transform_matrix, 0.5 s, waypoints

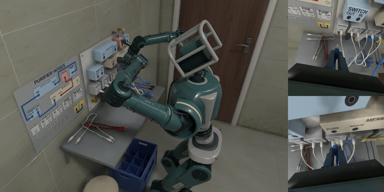R 544 -207 1137, 57 5 -82, 10 -99 1, 13. L 434 42 1157, 62 -10 -78, -14 -99 1, 13. Base. Camera -62 955 1763, 30 -78 -56, -93 -37 1
right matrix: 0.813 0.101 0.574 0.544 0.089 -0.995 0.049 -0.207 0.576 0.011 -0.818 1.137; gripper: 0.013
left matrix: 0.770 -0.145 0.622 0.434 -0.107 -0.989 -0.098 0.042 0.629 0.009 -0.777 1.157; gripper: 0.013
base: 0.000 0.000 0.000

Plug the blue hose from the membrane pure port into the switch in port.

right matrix: 0.812 0.101 0.574 0.547 0.091 -0.995 0.047 -0.208 0.576 0.014 -0.817 1.135; gripper: 0.000
left matrix: 0.770 -0.146 0.621 0.433 -0.108 -0.989 -0.099 0.041 0.629 0.009 -0.778 1.156; gripper: 0.000
base: 0.000 0.000 -0.001
